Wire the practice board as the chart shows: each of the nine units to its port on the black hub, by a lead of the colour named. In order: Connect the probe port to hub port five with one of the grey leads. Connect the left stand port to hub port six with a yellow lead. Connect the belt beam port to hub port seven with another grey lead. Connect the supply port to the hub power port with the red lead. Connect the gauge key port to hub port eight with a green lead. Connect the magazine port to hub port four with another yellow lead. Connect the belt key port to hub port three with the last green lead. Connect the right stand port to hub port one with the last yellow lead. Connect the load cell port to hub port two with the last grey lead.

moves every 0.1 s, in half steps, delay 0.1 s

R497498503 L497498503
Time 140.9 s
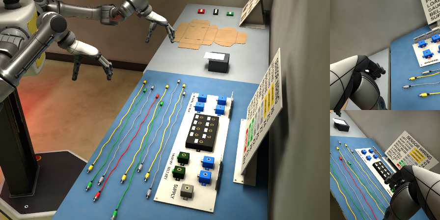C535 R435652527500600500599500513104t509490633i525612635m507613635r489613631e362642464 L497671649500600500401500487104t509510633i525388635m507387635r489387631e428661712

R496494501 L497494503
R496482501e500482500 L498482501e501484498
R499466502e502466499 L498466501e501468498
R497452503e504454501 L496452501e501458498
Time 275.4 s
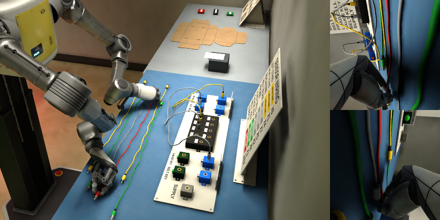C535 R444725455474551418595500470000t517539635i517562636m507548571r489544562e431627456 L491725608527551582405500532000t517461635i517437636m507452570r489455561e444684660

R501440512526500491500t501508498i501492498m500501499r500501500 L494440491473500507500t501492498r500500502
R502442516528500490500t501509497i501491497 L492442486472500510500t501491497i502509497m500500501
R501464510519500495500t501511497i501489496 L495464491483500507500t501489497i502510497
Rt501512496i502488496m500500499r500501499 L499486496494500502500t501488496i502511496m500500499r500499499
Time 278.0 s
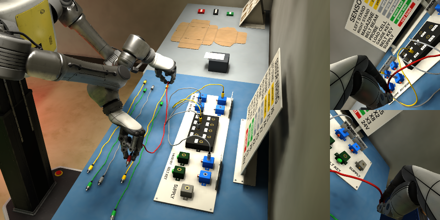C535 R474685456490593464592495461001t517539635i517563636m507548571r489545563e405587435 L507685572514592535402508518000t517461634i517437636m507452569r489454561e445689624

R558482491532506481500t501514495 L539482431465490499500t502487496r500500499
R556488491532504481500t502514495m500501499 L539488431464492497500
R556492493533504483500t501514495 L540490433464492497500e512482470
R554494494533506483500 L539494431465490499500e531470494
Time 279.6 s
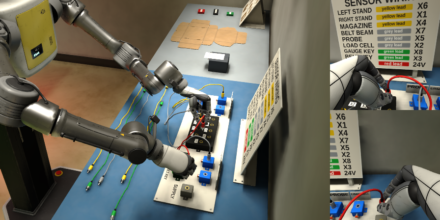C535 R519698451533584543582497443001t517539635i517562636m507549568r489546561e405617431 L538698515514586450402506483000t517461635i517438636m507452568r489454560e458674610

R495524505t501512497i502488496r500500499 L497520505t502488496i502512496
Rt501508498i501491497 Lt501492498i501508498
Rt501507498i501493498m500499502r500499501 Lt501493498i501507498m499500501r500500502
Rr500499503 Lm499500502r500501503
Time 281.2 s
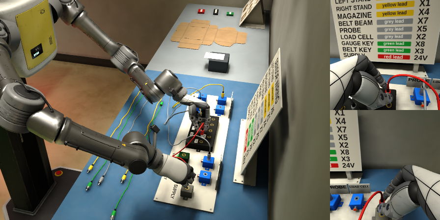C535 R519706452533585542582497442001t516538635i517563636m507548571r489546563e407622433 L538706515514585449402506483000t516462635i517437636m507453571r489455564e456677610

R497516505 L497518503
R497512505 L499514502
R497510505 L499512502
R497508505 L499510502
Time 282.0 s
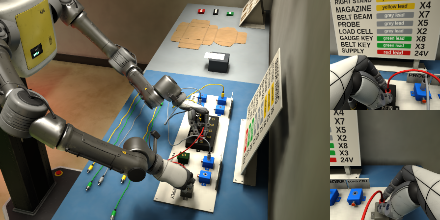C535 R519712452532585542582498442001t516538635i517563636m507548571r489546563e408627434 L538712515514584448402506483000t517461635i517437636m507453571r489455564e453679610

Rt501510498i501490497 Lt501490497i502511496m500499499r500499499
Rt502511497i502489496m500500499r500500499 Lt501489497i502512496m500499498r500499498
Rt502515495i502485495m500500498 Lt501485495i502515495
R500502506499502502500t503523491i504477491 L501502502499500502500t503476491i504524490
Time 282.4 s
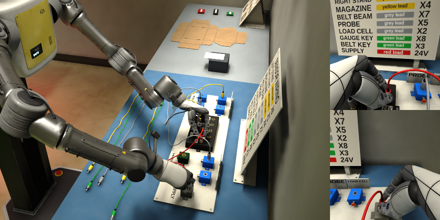C535 R519712452532585542582498442000t516539635i517562636m507548571r489546563e408627434 L538712515514584448402506483000t517461635i517437636m507452571r489454562e453679610

R500502506497502505500t504530487i506471486r500500499 L501504504t503470487i505529486m500500499
R500506506t504529487i506470486m500501499r500501499 L499508504t503471487i505530486m500500498r500500499
R497512505t504529488m500501499r500501498 L499512502t503471487r500499499
R497516503t504529488 L499516502t503471488
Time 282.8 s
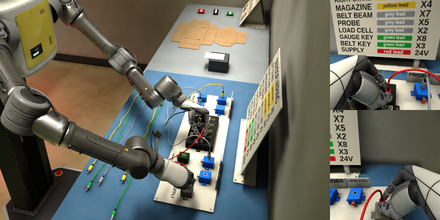C535 R519712452531586541581499442000t517540634i517562636m507548569r489546562e409626435 L538712515513584447402505483000t517460634i518438636m507452569r489454561e453679610

R497518503t504529488m500500499 L501520502t503472488i504530486
R497520505t504529488 L501522502t503472488
R499520504t504529488 L501522502t503472488
R499520504t504529488 Lt503472488
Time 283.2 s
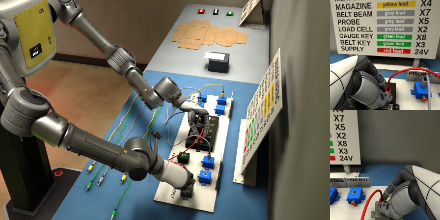C535 R519713452531586541581498442000t517540635i517562636m507549568r489547560e409628436 L538714515514584447402505483000t517460634i518437636m507452568r489453561e453680609

Rt504529488 Lt504472488r500500499
R497510505t504529487 L502510501t504472488
R497506505t504529488 L502506501t504472488e506494500
Rt504529488 L501506502t504472488
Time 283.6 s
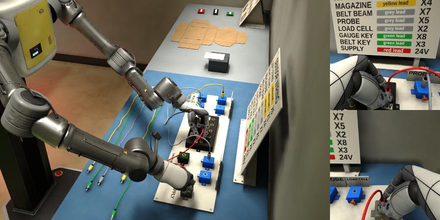C535 R519714452531586541581498442000t517540635i517562636m507549568r489547560e409629436 L538714515514584447402505483000t517460634i518438636m507452568r489453560e453680609

Rt504529488 Lt504472488
Rt504529487 Lt504471488
Rt504529488 Lt504471488
R497504505t502522491i504477490 L501506502t503478492i503523491
R497500505t501508498i502492498 L499502502t501492498i501508498
R497496505t500499500i499500500 L499498502t500500499i499500500
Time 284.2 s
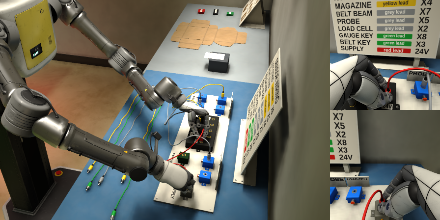C535 R519714452531586541581499442000t517540635i518562636m507549568r489547560e409628435 L538714515513584447402505483000t517460634i518438636m507452568r489453560e454679610

Ri495501500 L499498502t500501500i499500500
R497494505t500499500 L499496502i500499499
R494486502i499501499 L499488498t500500499
R491476496t500498499i500503499 L500474492t500502499i500497499
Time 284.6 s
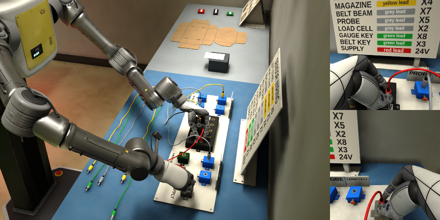C535 R519714452530586541581499442003t516537635i517564637m507549568r489547560e409627435 L538714515513584447402505483003t516463635i518436637m507452568r489453560e454679610

R485462492t499495499i499506499m500499503r500499503 L500456485t499505499i499494500m500500502r500501503
R482450488t499493499i499506500m500500505r500499506 L501440487t499506500i498494500m500503505r500503506
R481438484t499496500m500499508r500499506 L498424501t499504500m499501507r500503508
R479430485r500499506 L495418518i499499500m499500504r500502507e525476516
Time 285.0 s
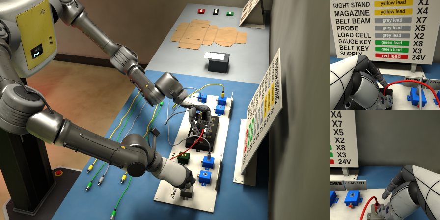C535 R517707449531586541581499442009t516533634i516569635m507548571r489546563e406622432 L538705512513584447402505483009t516467634i517431636m507453570r489455562e456676608

R482430488m499501504r500499505 L488422541m500500503r500500505
R486436494m499500502r500498504 L485432560m500500502r500500503
R489448497m500500502 L484454569r500500502
R493460498m500500502 L484470569m500500502
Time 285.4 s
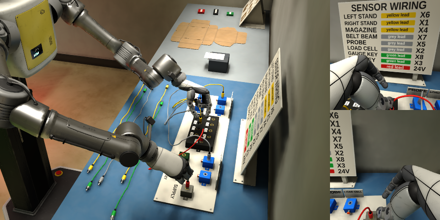C535 R514692445531586541581499442011t515531634i516570636m507548577r489544570e399614428 L536689520514584447402505483011t515469634i517430636m507454575r489456570e459674616

R496472499m500500502r500500501 L486486556m500500502
R497482503m500500502 L488492541m500500502e499500535
R497492503 L494498524m500500502e501498520
Lm500500502
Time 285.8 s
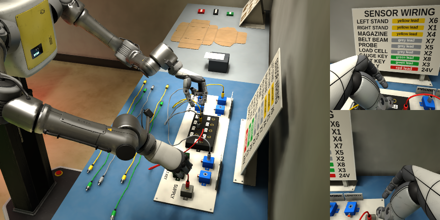C535 R513686444531586541581499442011t515531634i516570636m507547579r489543571e397611427 L534685531514584447402505483011t515469634i517430636m507454577r489457571e459676626

Rm500500501 Lm500499502
hold
R497496503 L497498503
hold
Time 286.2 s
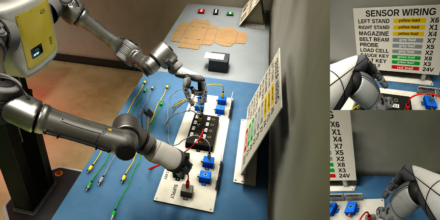C535 R513686444531586541581499442011t515531634i516570636m507547580r489543572e397611427 L534685532513584447402505483011t515469634i517430636m507453580r489457571e459676627

hold
R499496502
hold
hold
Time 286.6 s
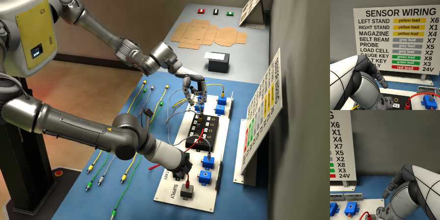C535 R513686444531586541581499442011t515531634i516570636m507547580r489543572e397611427 L533685532513584447402505483011t515469634i517430636m507453580r489457571e459676627

hold
R497498505495498504500 L499498502506502500500
R495496505487496506500e522482511 L497496503515504500500
R493496506481494507500 L496496507521504501500
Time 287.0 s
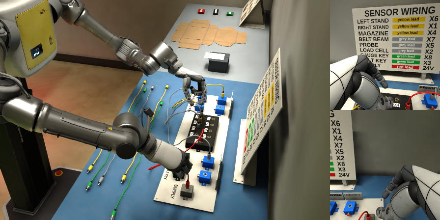C535 R513686444529588539582499443011t515531634i516570636m507547580r489543572e397610427 L533685532513586450401505484011t515469634i517430636m507453580r489457571e459676627

R488494508476492511500 L491496513527506499500
R477496506471490514500 L485498521531508500500
R468496503469490515500 L479498531534508501500
R457498501467490515500 L472500541535508501500
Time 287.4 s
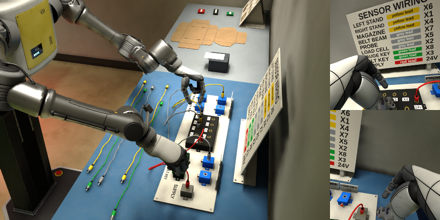C535 R509686444519595523586495449011t515531634i516570636m507547580r489543572e400603429 L531685536511594468401508490011t515469634i517430636m507453580r489457571e463671626

R450498499466490513500 L469500546535510501500e517476518
R446500498466490513500 L466502551537510500500
R441502497467492515500 L464504558537508500500
R437504496467492517500 L461506561535508501500
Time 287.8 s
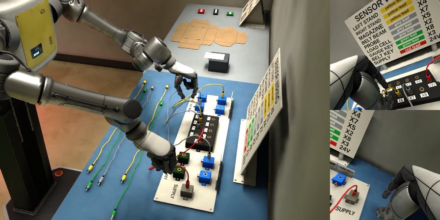C535 R498687442509600500590492457011t515531634i516570636m507547580r489543572e398596429 L524686547510599494401510500011t515469634i517430636m507453580r489457571e466667630

R435506497467490517500 L459508563536508503500
R433510498467490515500 L460510565538508502500
R433510498467490515500e501486504 L458512565538510502500e505486532
R432514496467490517500 L458516565537510500500e503488532
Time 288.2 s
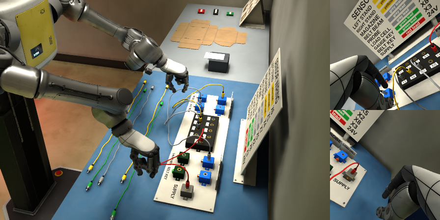C535 R484689439500597476593492465011t515531634i516570636m507547580r489543572e395592428 L516688562511597520401509509011t515469634i517430636m507453580r489457571e466666637

R435518497467490517500 L460520565535508501500e500494529
R437526498467490515500 L459526563536508503500e497498528
R441534497467492515500 L461534561538508502500e499494525
R446548498467492515500 L462548558537508500500e512470528
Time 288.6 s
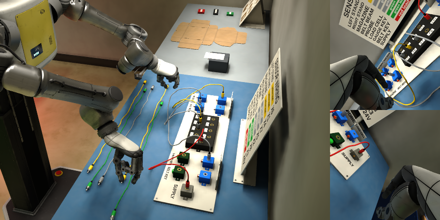C535 R470693437492588453596495474011t515531634i516570636m507547580r489543572e395591429 L507693576513589545402506518011t515469634i517430636m507453580r489457571e466664645

R452560501469492515500 L463562556535506501500e523450525
R463566500475494513500 L470568550527504501500e513470517
R473566501484494509500 L476566542517504502500
R480556501491496505500 L481556530509502502500
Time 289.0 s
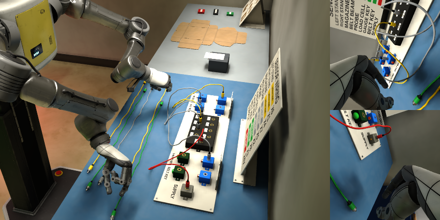C535 R462706435488576436598499480011t515531634i516570636m507547580r489543572e403598431 L501706588517576563403502523011t515469634i517430636m507453580r489457571e468658650

R484540502 L487540520
R490520501 L493522512
R496506501
hold
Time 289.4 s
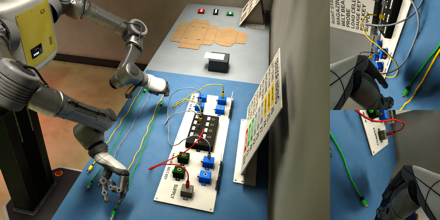C535 R459713435487574434598500481011t515531634i516570636m507547580r489543572e406605432 L499714592516574565403500524011t515469634i517430636m507453580r489457571e465661653

L498498501
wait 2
R498498501
R500500500 L498498501
hold
L498500501
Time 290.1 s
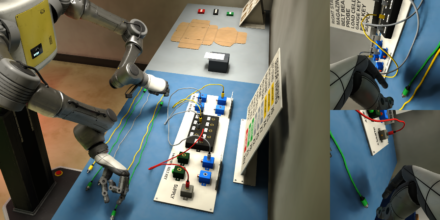C535 R459714435487574434598500481011t515531634i516570636m507547580r489543572e406605432 L499713592516574565403500524011t515469634i517430636m507453580r489457571e465661653

hold
hold
R497510503490500501500t500501500i500498500 L498512501510500497500t500498501i500502500
R497524505480500503500t500507498i501492498m500500499r500500499 L496526495520500497500t500495499i500507498e514496459
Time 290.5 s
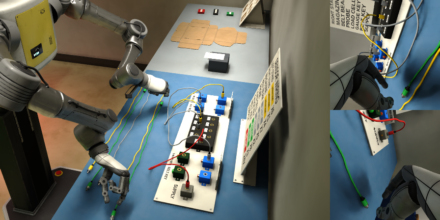C535 R460714435487574434598500481011t515531634i516570636m507547580r489543572e406605432 L499714592516574565403500524011t515469634i517430636m507453580r489457571e465662652

R500530506474500505500t500501500i500498500m499500500r500500499 L498530492526500495500t500500501i500502500e548442431
R501528504471500506500t500504499i501495499 L499530496528500495500t500499500e559416413
R499530504471500506500t500508498i501492498m500500497r500500497 L500528500527500493500e543434407
R498530507472500505500t500499500i500501500m500500501r500500501 L498528501525500493500e522462413
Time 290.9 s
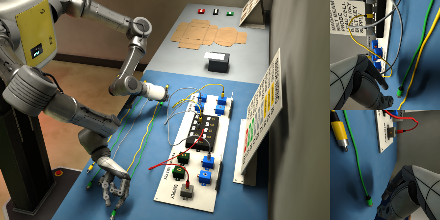C535 R459719435485561422598500481006t516534634i517566635m506547580r489543571e415614438 L498720591519561577403500524008t516467634i517433635m507453580r489457571e473653639

R498528507482500503500t499497501i499505501m500500501 L498524501515500496500e507486442
R497524505r500500502 L498522501e498504476
R497516503 L500516500
R499508502 L502510501
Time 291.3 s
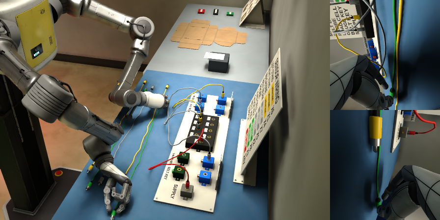C535 R459725435483550415598500481006t516534634i517567635m507547581r489543571e421623444 L499725591522549584403500525008t516466634i517432636m507453580r489457571e475649626

R499504502 L502506501
R499502502 L504504501
R499502502 L502502499
R498502501 L500502500
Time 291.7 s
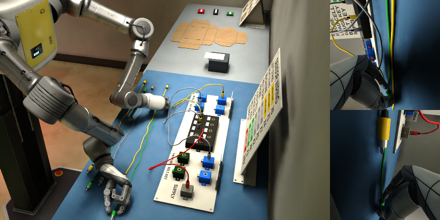C535 R459727435483550415598500481007t516534634i517567635m507547581r489543571e421625445 L500727591521550584403500524008t516466634i517432636m507453580r489457571e475649626

hold
hold
hold
Rt500502500i500499500 Lt500498500i500503500
Rt501505500i501496500 Lt501495500i501506500
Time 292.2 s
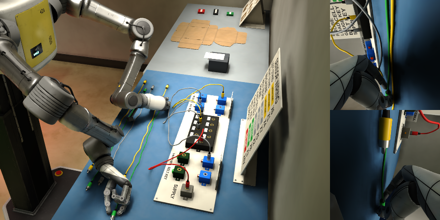C535 R459727435484550415598500481007t516534634i517567635m507547581r489543571e422625445 L500727591521550584403500525008t516466634i517432636m507453580r489457571e475650626

hold
Rt501505500i501495500 Lt501494500i501507500
R498500501t501505500i501494500 Lt501494499i501508499
Rt501505500i501493500 Lt501493499i501509499
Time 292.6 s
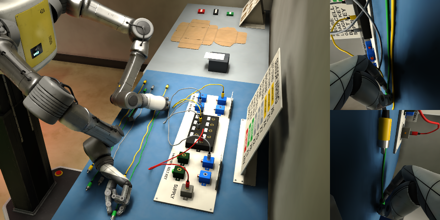C535 R459727435484550415598500481004t516537635i517566636m506547580r489543571e422625445 L500727591521550584403500525004t516464635i517436637m507453580r489457571e475650626

Rt501506499i501492499 Lt501495499i501507498
Ri501494498m500500499 Lt501490497i502511496m500500499r500500499
Rt501509497i502490496m500500497r500500498 Lt502485496i503516495m500500496r500500497
Rt501514495i502486494m500500496r500500497 Lt502484495i503517494
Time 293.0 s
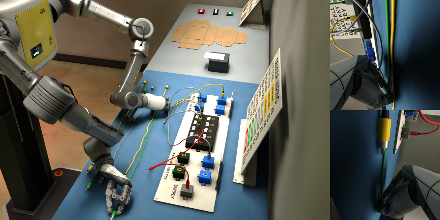C535 R460727435484550415598500481001t516538635i517563637m506547580r489543571e422625445 L500727591521550584403500525002t516463635i517438637m507453580r489457571e475650626

Rt501513495i502487495r500500497 Lt502484496m500500497r500500497
Rt501513496i502487496m500500497r500500497 Lt502485495m500500497r500500497
Rt501513496m500500497r500500497 Lt502485495m500500497r500500497
Rt501513496m500500497r500500497
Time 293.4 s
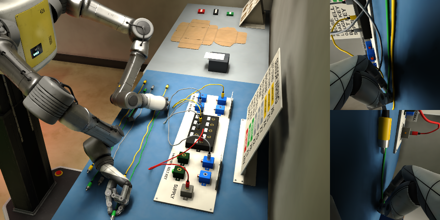C535 R459727435484550415598500481000t516538634i517562636m507547576r489543568e422625445 L500727591521550584403500525000t516462635i517439637m507453575r489456567e475650626

R496498501t501513496m500500497r500500497 L497500503t502485495m500500497r500499497
R496492501t501514496m500500497r500501497 L497492503
R499482502502500499500t501514496m500500497r500501497 L498482501t502485496m500500497r500499497
R499464504510500497500t501510497i502491497m500500497r500501497 L498466499490498503500t501487496i502514495m500500497r500499497
